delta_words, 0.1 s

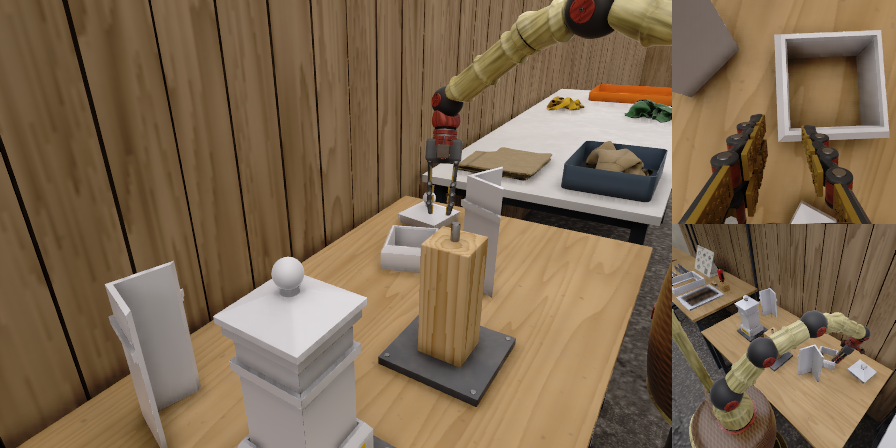R 255 520 1201, -10 94 -33, -96 -1 27, 34. Base. Camera 1388, -2 42 91, 100 5 0

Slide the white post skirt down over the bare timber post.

R left 1 down 20 near 7 tipaway 0 close 3
